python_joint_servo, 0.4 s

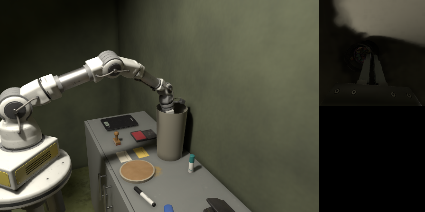R joints 45 66 18 60 -31 48 -142, 549 -429 146, 7 -19 -98, -85 -53 4, 9. Torso joints 417. Camera -599 -723 783, 88 28 -38, 32 -95 3
arm.servo_j([0.791, 1.160, 0.311, 1.046, -0.535, 0.838, -2.481])
arm.gripper.move(0.009)
torso.move(0.417)

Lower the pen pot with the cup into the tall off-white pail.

arm.servo_j([0.790, 1.250, 0.306, 1.008, -0.542, 0.784, -2.488])
arm.gripper.move(0.007)
